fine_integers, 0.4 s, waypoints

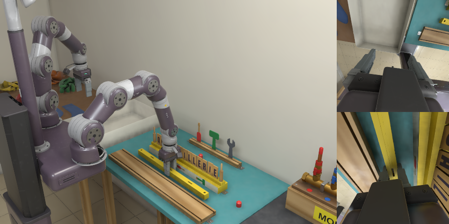R 463 -173 863, 0 1 -100, 100 -2 0, 26. L 334 348 1150, 0 0 -100, 0 -100 0, 94. Base. Camera -475 -1314 1860, 58 70 -42, 77 -64 -2
46345,-17278,86334,-22429,-21953,-78,2563,33385,34775,114959,31393,-5,-27,9400,0,0,0

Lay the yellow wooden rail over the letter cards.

48797,-17317,94446,-22419,-21944,-50,1521,33339,34796,114973,31398,-5,-21,9400,-16,19,1
